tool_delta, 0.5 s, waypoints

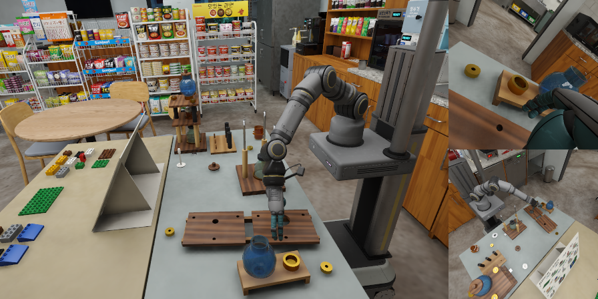R 134 554 578, 14 99 -4, -28 0 -96, 81, tips 13 -8 104, 18 87 105, 3 86 105. Base. Camera 615, -2 46 89, 100 5 0

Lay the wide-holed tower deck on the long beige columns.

R496499532500500500499t500501500i500499500m500500500
